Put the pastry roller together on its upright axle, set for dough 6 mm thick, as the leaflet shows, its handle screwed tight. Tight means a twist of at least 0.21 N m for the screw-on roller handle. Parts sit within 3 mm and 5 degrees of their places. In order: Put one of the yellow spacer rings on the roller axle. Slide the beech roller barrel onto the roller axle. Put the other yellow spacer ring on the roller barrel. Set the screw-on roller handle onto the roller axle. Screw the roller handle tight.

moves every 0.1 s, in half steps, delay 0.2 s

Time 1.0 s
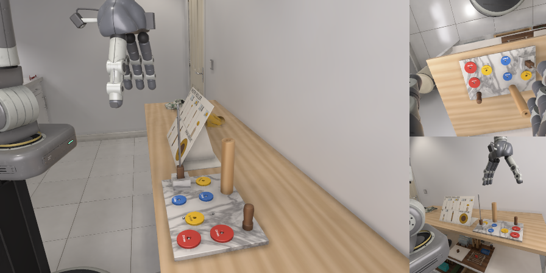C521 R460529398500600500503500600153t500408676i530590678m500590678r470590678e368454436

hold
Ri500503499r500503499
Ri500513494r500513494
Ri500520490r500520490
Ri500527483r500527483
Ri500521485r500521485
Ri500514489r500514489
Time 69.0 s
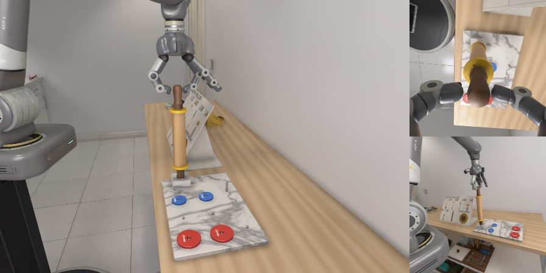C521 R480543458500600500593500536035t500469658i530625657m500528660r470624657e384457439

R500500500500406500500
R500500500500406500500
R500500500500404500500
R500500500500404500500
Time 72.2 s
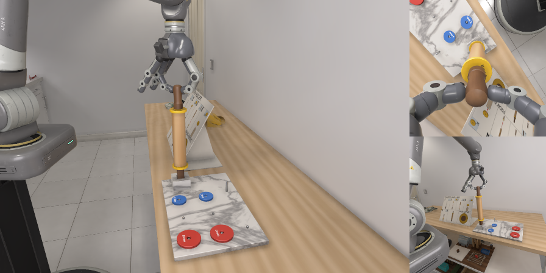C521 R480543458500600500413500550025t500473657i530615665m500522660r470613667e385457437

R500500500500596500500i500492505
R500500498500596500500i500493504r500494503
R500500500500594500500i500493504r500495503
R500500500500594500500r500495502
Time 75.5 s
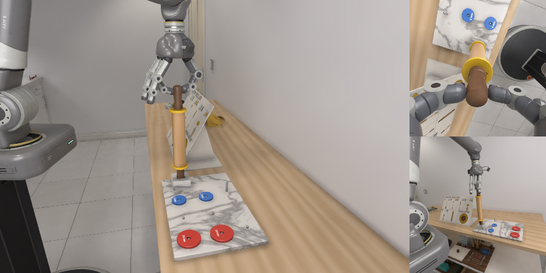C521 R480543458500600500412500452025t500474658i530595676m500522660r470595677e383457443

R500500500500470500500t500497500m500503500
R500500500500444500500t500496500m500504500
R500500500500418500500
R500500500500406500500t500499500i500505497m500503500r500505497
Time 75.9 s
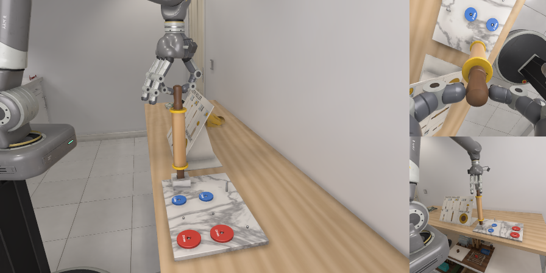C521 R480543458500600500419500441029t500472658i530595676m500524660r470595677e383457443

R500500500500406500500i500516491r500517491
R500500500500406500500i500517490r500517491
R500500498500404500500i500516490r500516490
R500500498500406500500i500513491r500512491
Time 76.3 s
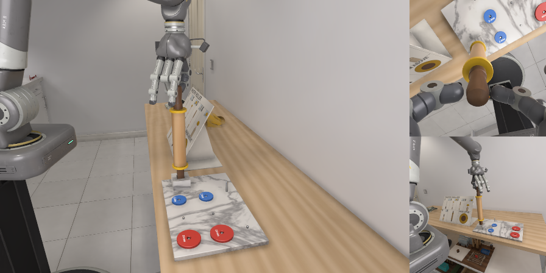C521 R480543458500600500483500402035t500470658i530605671m500528660r470605671e384457442

R500500500500406500500i500510492r500510492
R500500500500406500500i500508494r500508493
R500500500500406500500
R500500500500406500500r500503497
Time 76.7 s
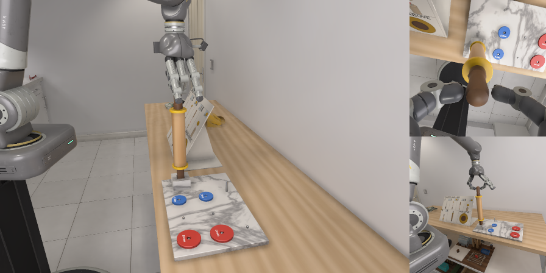C521 R480543458500600500545500411035t500470658i530620661m500528660r470619662e384457442

R500500500500404500500
R500500500500406500500
R500500498500406500500e504500488
R500500500500404500500
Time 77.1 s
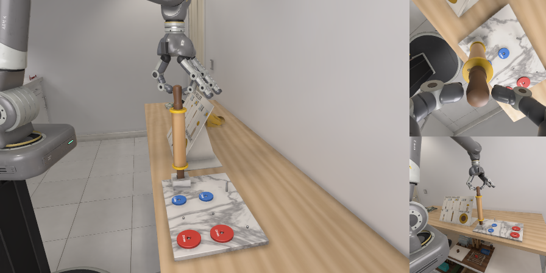C521 R480543458500600500593500464035t500470658i530624657m500528660r470624657e384457441

R500500498500406500500
R500500502500406500500
R500500500500406500500
R500498500500406500500
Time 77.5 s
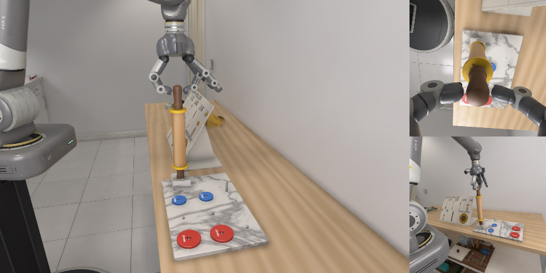C521 R480544458500600500593500536035t500470658i530624658m500528660r470624657e384457439

R500500500500406500500
R500500500498406500500
R500500500498404500500
R500500498500406500500
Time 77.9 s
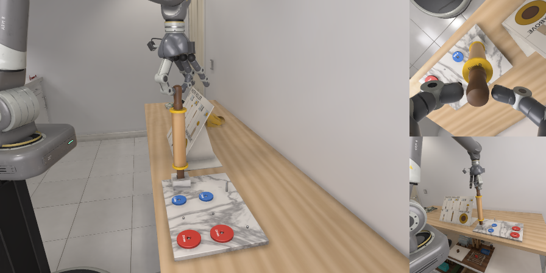C521 R480543458500600500537499593035t500470658i530624658m500528660r470624657e384457438

R500500498500406500500
R502500500500406500500
R502500500500406500500
R500500500500406500500
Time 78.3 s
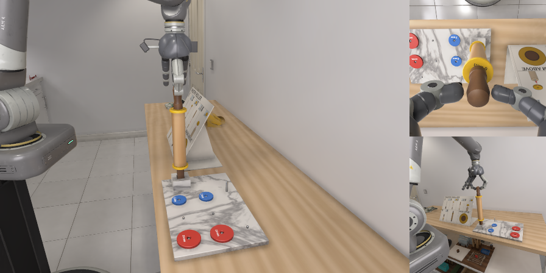C521 R480543458500600500474500597035t500470658i530624658m500528660r470624657e384457438

R500500500500406500500
R500500502500424500500
R500500500500462500500
hold
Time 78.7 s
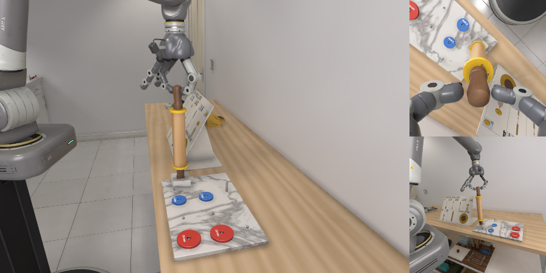C521 R480544458500600500412500548035t500470658i530624658m500528660r470624657e385457437

R500498500500500500500
hold
R500500500
Rt500505500m500495500
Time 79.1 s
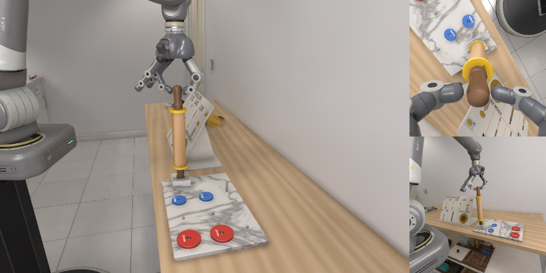C521 R480543458500600500408500539035t500470658i530624658m500528660r470624657e385457437

R500500500500502500500
R500500500m500495500
R500500500500502500500t500503500m500499500
Rt500502498i500499501m500493496r500498502
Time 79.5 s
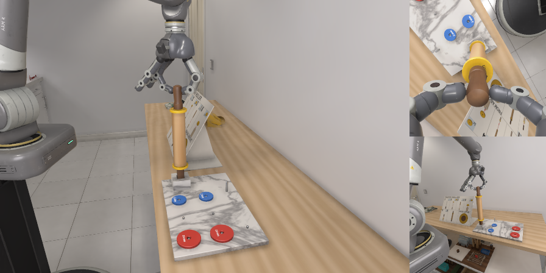C521 R480543458500600500408500540028t500473658i530624658m500524660r470624657e385457437

R500500500500502500500t500507496i500496504m500484492r500494505
R500500500500504500500t500512493i500492507m500477487r500493506
R500498500500506500500i500491507m500479489r500492506
R498498500500526500500t500513494i500492506m500479489r500492506
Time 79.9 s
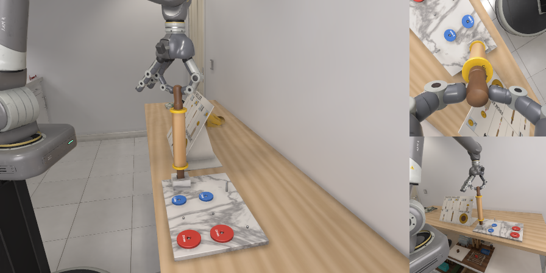C521 R480544458500600500409500541024t500475657i530622660m500522659r470621660e385457437

R500498500500562500500i500492506r500492506
R500498500500588500500i500492505r500492505
R500498500500596500500i500493505r500492505
R498498500500596500500r500492505
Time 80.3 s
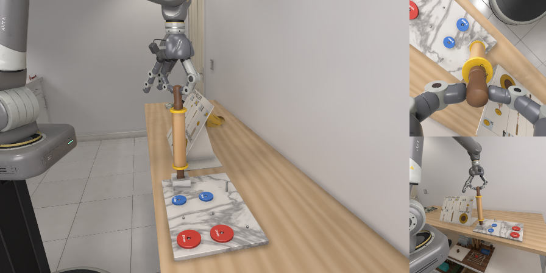C521 R480544458500600500434500575023t500475657i530610669m500521659r470610668e385457437

R500498498500596500500i500496502m500478489r500492505
R500498498500596500500i500501499r500492504
R500500500500596500500i500501499r500493503
R498500500500596500500i500497501r500495502
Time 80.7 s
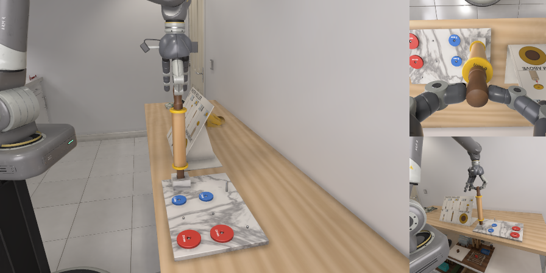C521 R480544458500600500493500600023t500475657i530604672m500521659r470602673e385457438

R498500500500596500500
R500500498500596500500i500495503r500498501
R500500500500596500500i500495503
R500500500500596500500
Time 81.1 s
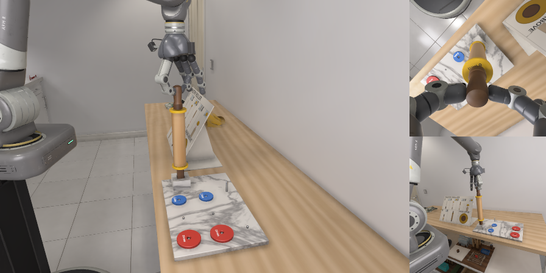C521 R480544458500600500562500578023t500475657i530602673m500521659r470596675e384457439

R500500500502596500500i500498501
R500500500502596500500
R500500500500596500500
R500500500500594500500
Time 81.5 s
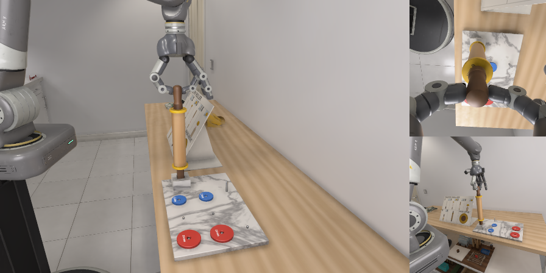C521 R480544458500600500599500515023t500475657i530598675m500521659r470595676e384457440

R500500500500596500500
R500500500500596500500
R500500500500596500500
R500500500500592500500
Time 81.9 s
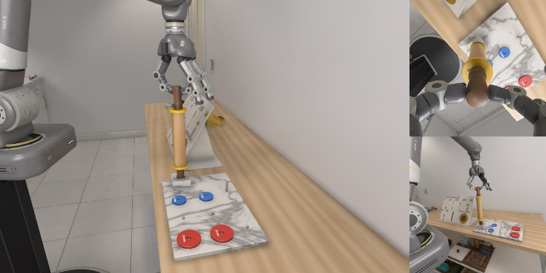C521 R480544458500600500578500437023t500475657i530598675m500521659r470595676e384457441

R500500500500584500500
R500500500500574500500
R500500500500564500500
R500500500500552500500
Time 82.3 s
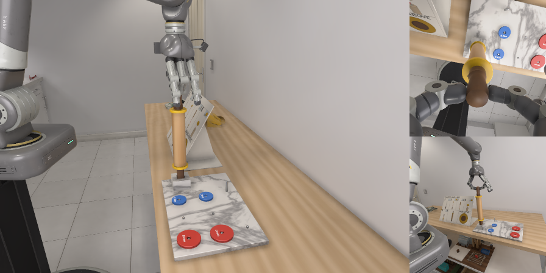C521 R480544458500600500524500403023t500475657i530598675m500521659r470595676e384457442

R500500500500544500500
R500500500500536500500
R500500500500530500500
R500500500500526500500
